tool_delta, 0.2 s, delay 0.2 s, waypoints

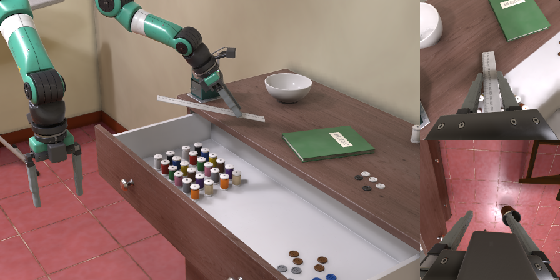R -317 684 1114, 0 100 0, -85 0 -52, 80. L 79 702 1606, 57 82 1, 1 0 -100, 33. Base. Camera 758, 0 44 90, 100 0 0

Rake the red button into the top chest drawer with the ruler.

R500500499 L556471538503506497491 B500500500
